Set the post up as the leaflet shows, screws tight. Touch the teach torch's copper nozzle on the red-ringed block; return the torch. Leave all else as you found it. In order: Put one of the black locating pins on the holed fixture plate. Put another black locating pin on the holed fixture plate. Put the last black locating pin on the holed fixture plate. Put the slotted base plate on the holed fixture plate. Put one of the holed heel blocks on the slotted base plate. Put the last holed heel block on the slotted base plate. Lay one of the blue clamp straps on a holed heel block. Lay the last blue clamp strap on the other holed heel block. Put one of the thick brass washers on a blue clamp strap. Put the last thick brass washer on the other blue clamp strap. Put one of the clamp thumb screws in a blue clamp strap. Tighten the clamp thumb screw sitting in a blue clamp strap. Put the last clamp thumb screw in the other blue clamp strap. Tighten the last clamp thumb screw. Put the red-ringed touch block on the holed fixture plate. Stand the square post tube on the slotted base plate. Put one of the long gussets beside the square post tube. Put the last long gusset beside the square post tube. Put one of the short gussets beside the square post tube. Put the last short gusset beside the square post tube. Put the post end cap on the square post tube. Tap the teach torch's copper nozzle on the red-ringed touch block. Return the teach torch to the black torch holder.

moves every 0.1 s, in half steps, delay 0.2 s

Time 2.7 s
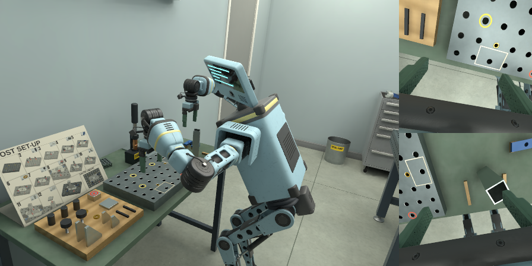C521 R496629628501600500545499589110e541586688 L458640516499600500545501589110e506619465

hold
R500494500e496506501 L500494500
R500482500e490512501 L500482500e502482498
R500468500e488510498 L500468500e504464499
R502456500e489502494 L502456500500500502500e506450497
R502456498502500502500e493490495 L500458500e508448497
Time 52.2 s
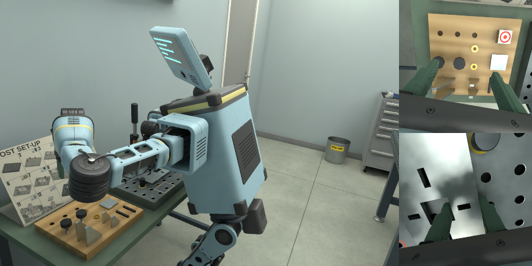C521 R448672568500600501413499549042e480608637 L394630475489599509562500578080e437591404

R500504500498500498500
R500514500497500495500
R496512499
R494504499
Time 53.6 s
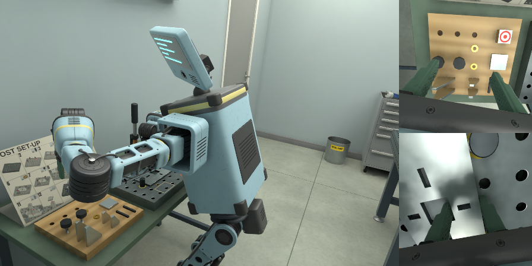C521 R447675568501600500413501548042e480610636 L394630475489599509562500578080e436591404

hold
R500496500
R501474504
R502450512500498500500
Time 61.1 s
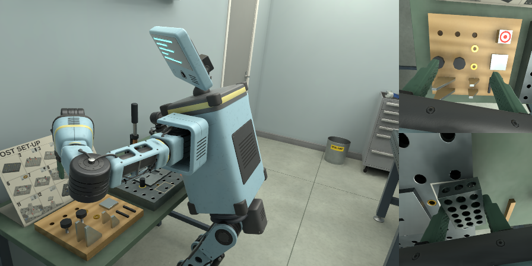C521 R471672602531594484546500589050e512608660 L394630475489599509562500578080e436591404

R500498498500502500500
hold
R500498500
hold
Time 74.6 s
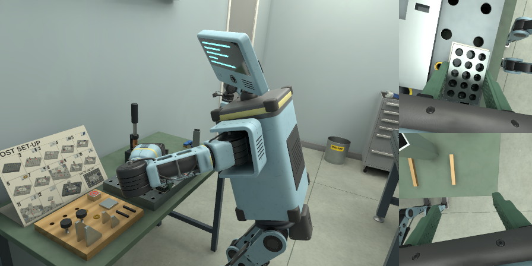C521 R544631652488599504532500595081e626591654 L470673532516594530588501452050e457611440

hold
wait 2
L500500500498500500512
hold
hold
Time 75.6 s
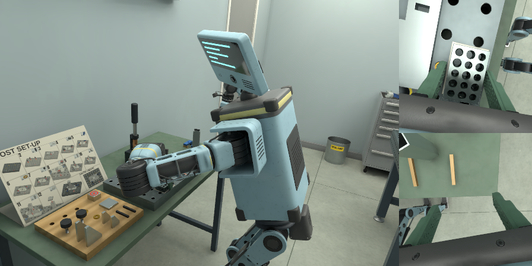C521 R544631653488599504532500595081e626591654 L470673532516594529588500452062e457611440

R491512507500514498500 L497478494500496500500
R480524515498532498495 L494452485500490500503
R466536524498548498500 L483438465496478501500
R460546529499558496495 L470434443494464503503
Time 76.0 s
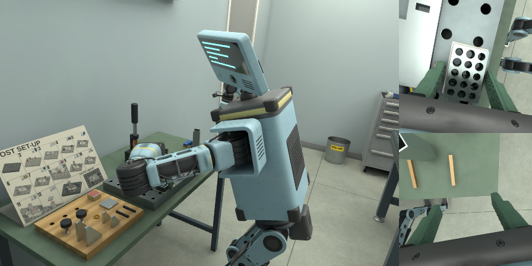C521 R542633654490599505543500590072e623592655 L469668530515594530590500456065e457608438

R455550530497564495500 L464440428494452503500
R455550530496566497494 L461448420492446501500
R455550530496564497500 L459452418492446501500
R455550530496564497495 L459452416492446501505
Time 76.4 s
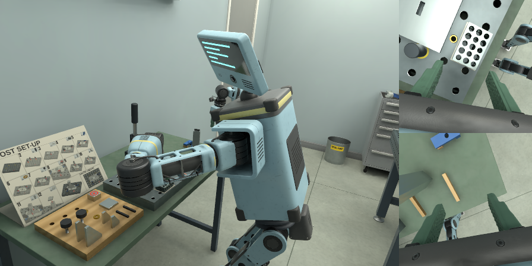C521 R534643660495600506576499565061e611594659 L463656518505596529599500483068e463601423

R455552530496564499500 L459452416490446499500
R453550530496564499495e449512507 L459452416490446499503
R453550530496564499500e447512505 L459454416490446499500
R453550530498564502494e445516502 L461454416492446497500
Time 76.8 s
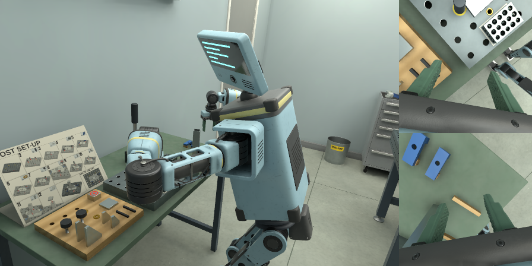C521 R524654666500600504598499521051e599598662 L455645499494597523597500525076e473595409

R453556530496566501500e445522500 L462452414493446495500
R454558528496562501500e444522498 L463452416493446495504
R464560523498550502500 L468460429492454497500
R473554516500536502500 L474468444494464497500
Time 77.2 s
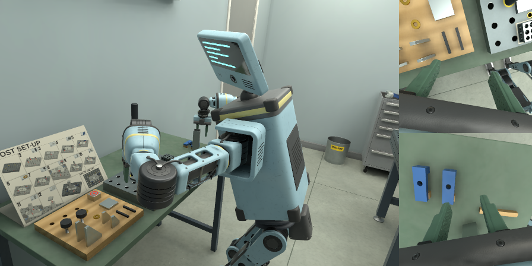C521 R512668673502600500594498467045e586602661 L446634477489599513575500566080e482592401

R487534508500518502500 L486484468496480497500
R496510501500506502497
R500500500500500502497
L500500500500500500500
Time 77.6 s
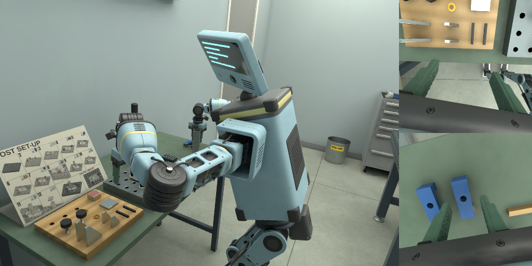C521 R509675676501600499587499451042e582605661 L442629469489599508563501578080e484591399

hold
hold
hold
R500506502
R498514502
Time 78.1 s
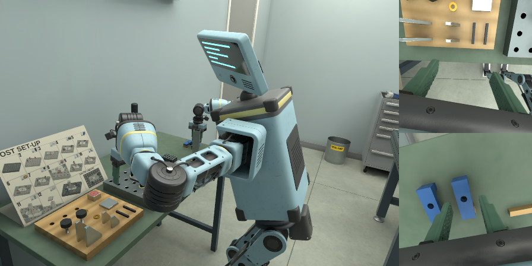C521 R509675676501600499587499452042e582605661 L442629469489599508562501578080e484591399

R496524501500500498500
R498530502
R500530502
R500524500
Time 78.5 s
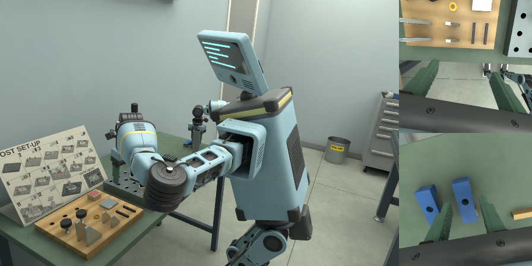C521 R508681676502600499587498451042e580607660 L442629469489599508562501578080e484591399

R500512500
hold
R500500500
R500502500500500500460
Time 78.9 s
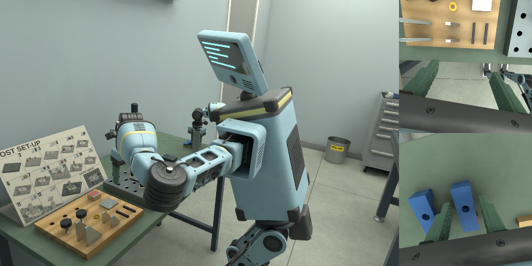C521 R508683676501600499587499451042e580608660 L442629469489599508563501578080e484591399

R500502500500500500460
R500500500500500500467
hold
hold
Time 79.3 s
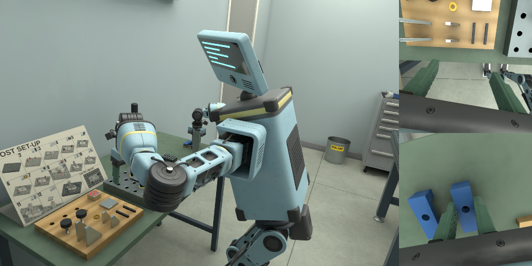C521 R508683676501600499587498451026e580608660 L442629469489599508563501578080e484591399

hold
R500490500
R502478500
R500458500
R500440500
R500416500
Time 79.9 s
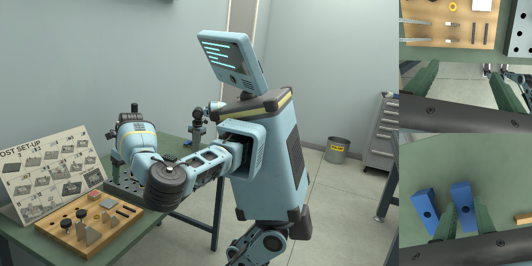C521 R508679676501600499587499451026e581607660 L442629470489599508563501578080e484591399

R500402500
R498396498e501460504
R495400491500498498500e500460502
R482410471500490498500
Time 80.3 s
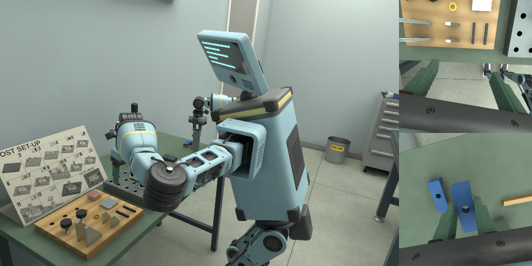C521 R508659676501600499587499451026e583600661 L443629469489599508563501578080e484591399

R469430447500482500500
R458462427500474500500 L500500500
R451494416500470500500
R448510412498470500500
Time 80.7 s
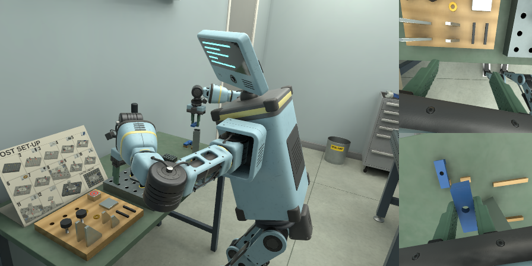C521 R502644666502600500593499463026e578595661 L443629469489599508563501578080e484591399

R448512410498470500500e445502488
R448512410500468500500e442500484
R448512412500468500500e440506481
R448514410500470502500e437508477
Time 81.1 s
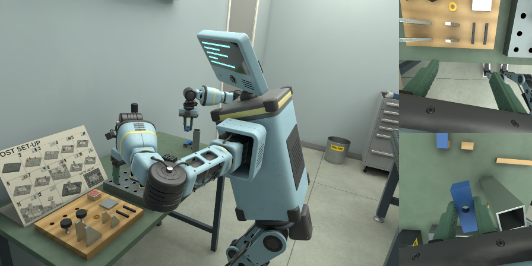C521 R491647646502600500599498486026e565597658 L443629470489599508563501578080e484591399

R450516410500470500500e435510473
R448512412500468500500e432506466
R450516410498468500500e432508464
R454512407500470502500e439506463
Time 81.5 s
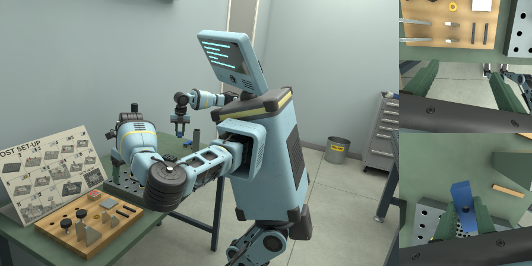C521 R478651624502600500599498513026e551598652 L443629470489599508563501578080e484591399

R463512406500470502500e441508459
R469512403500468500500e444508456
R476516400500468500500e446508454
R482516399500470500500e450508455
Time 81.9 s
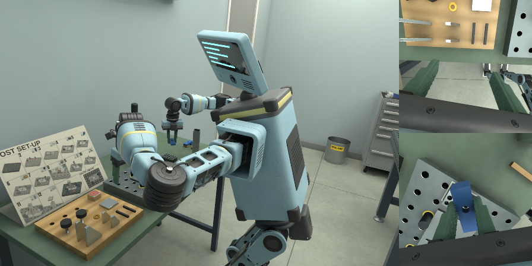C521 R471654602502600501593498536026e537600642 L443629470489599508563501578080e484591399

R486512399498470500500e454508453 L500500500
R488512399498468500500e455510449
R488512399500468502500e455508443
R488514397500470500500e456508439
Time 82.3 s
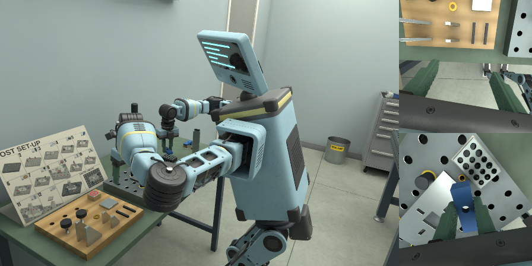C521 R468657580502600500582499558026e527602631 L443629470489599508563501578080e484591399

R488512397500470500500e457506433
R488514399500470500500e459508430
R488512399498470502500e462506426
R488518397498470500500e467510421
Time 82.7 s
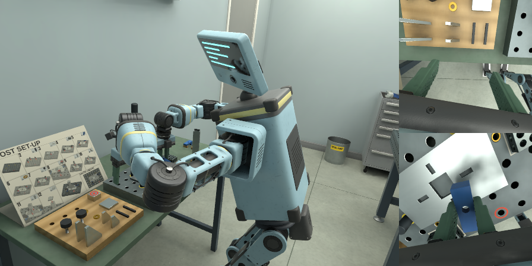C521 R465660560501600501568499573026e517604616 L442629470489599508563501578080e484591399

R487522403500470500500e471510419
R492530426500476502500e481514435
R495534451500486502500e492516456
R497520477
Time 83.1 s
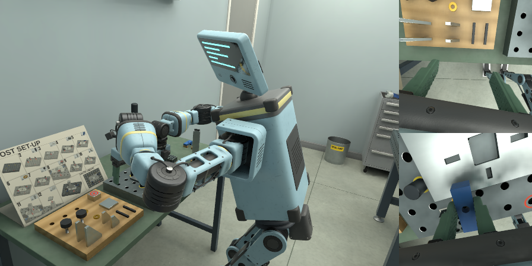C521 R463665540502600500551499586026e511606599 L442629469489599508563501578080e484591399

R501508494500498500500
R500498502
hold
hold
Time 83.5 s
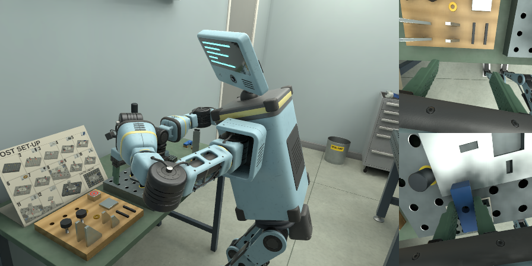C521 R463668537501600500549499587026e511608596 L442629470489599508563501578080e484591399

hold
R500500500
R500504500
R500508498
R500508498
R500508500
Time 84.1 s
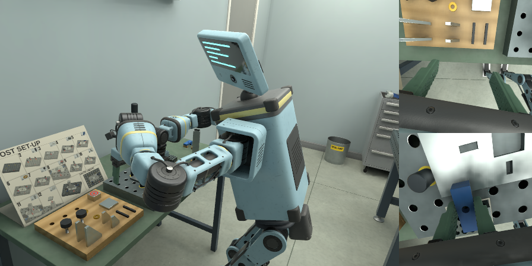C521 R463669537501600500549499587026e511608596 L442629470489599508563501578080e484591399

R500508500498500500500
R500498500500500500500
R500498500500500500500
hold
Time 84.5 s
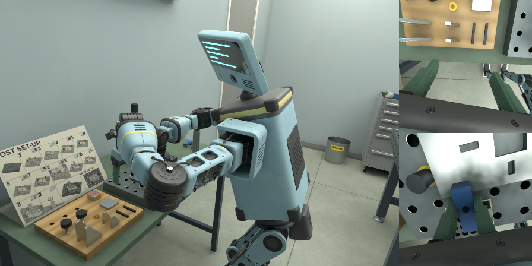C521 R463670537501600500549499587026e511609596 L443629470489599508563501578080e484591399

hold
hold
hold
R500500500500500500512
hold
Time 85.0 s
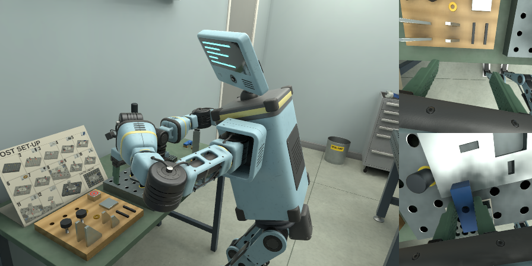C521 R463670537501600500549499587028e511609596 L443629470489599508563501578080e484591399

hold
hold
R500490502
R499466506
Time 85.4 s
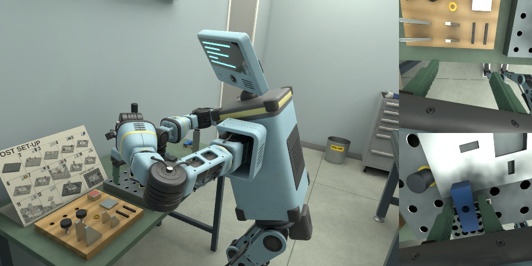C521 R463670537501600500549499587038e511609596 L443629470489599508563501578080e484591399

R501446518500506500500
R502438547500514500500
R502448575498522500500
R501474595498528500500e526484574
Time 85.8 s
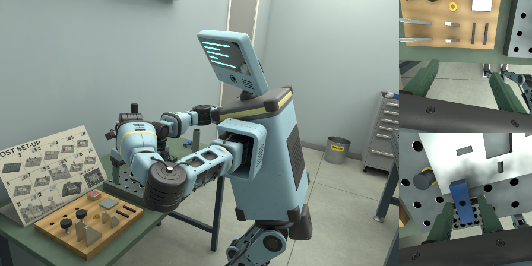C521 R463658544501600500555500584038e511604601 L443629469489599508563500578080e484591399

R504500604500530498500
R503510605500530498500
R504512604500530500500
R504512604500530500500
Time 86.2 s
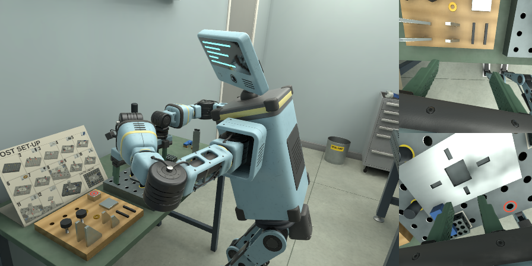C521 R463657564501600499570500571038e518603618 L443629470489599508563501578080e484591399

R503512605500530498500e539500556
R503512605502532498500e537498552
R502510603502532500503e540498548
R504512604500530500500
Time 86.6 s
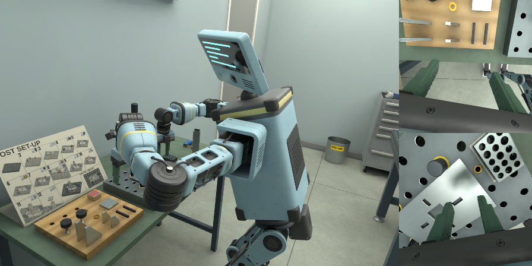C521 R464660587501600499585499552038e527604631 L443629470489599508563501578080e484591399

R506512604500530500500
R514514603500530500500
R520510602500530500500
R527512599500532500500
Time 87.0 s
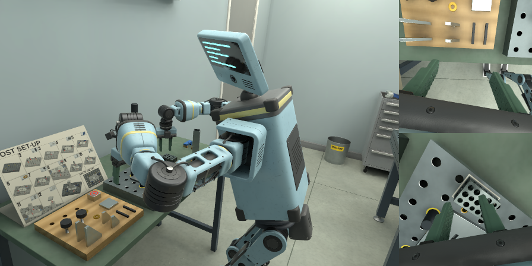C521 R465663610501600499595499531041e536605640 L442629470489599508563501578080e484591399

R535512598500532500500e549498537
R539512598502530500500e552494535
R541510597502530500500e552498532
R543512595500530500500e550502529
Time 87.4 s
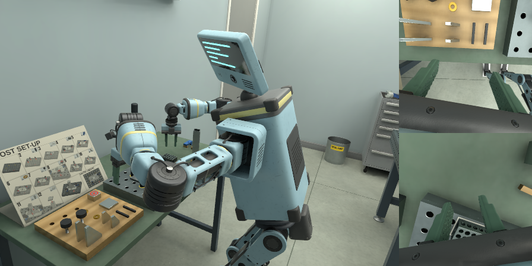C521 R473665634501600499600499505041e547605648 L443629470489599508563501578080e484591399

R543512595500530500500e549502525
R543512595500530498500e544502520
R541510595500532500500e540500518
R542512593500532500500e537500513
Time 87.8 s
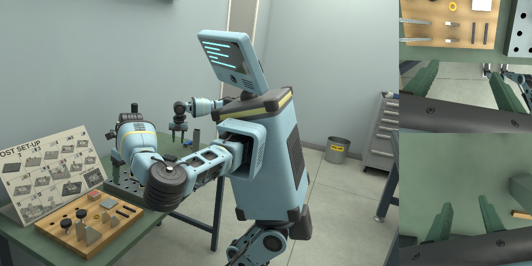C521 R481667653501600499599499484041e557605654 L443629470489599508563501578080e484591399

R543512595500530500500e531500510
R543516595500530500500e523502507
R538524586500528500503e516508504
R527532564502520500500
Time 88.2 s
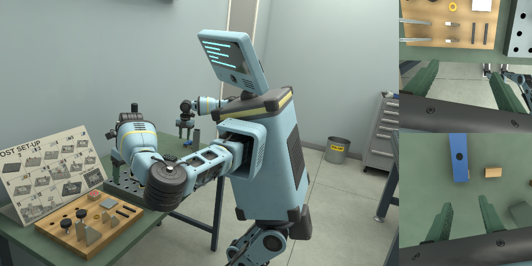C521 R492671676501600498591498459041e564606656 L443629470489599508563501578080e484591399

R517534539502512498500
R508516515
R502504502
hold
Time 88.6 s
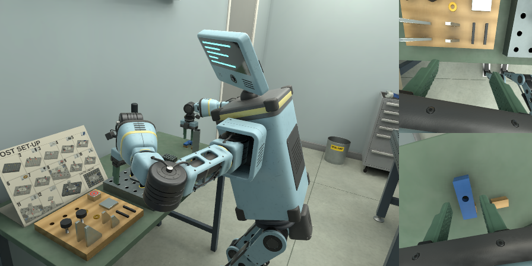C521 R495676684501600499588498452044e564608656 L442629470489599508563501578080e484591399

hold
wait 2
R498506500
R498512500500502502500
R500522500
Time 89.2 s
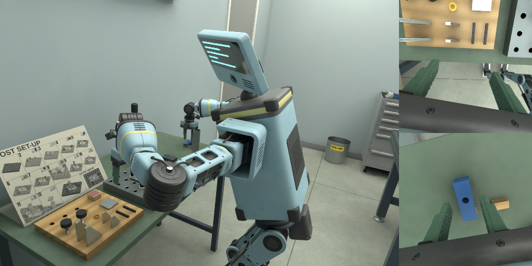C521 R495677683501600499588499452044e564608656 L443629469489599508563501578080e484591399

R500528500
R500528500
R500520500
R500510500502500500500
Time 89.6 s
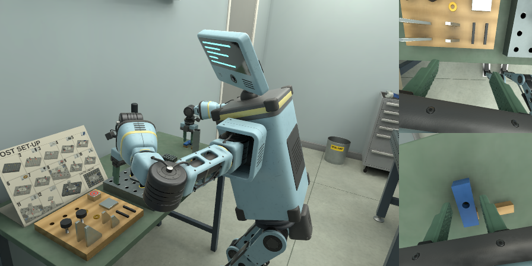C521 R495682683500600499587499451044e564611655 L443629470489599508563501578080e484591399

hold
hold
R500500500500500500460
R500500500500500500460
R500500500500500500460
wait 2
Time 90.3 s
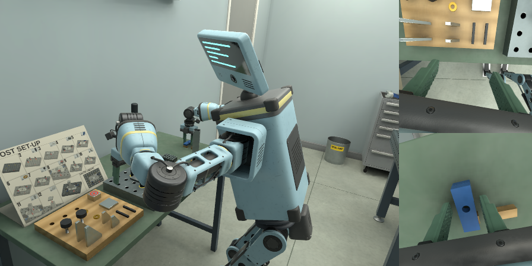C521 R495684683500600500587499451044e564611655 L443629470489599508563501578080e484591399

R500500500500500500465
hold
hold
hold
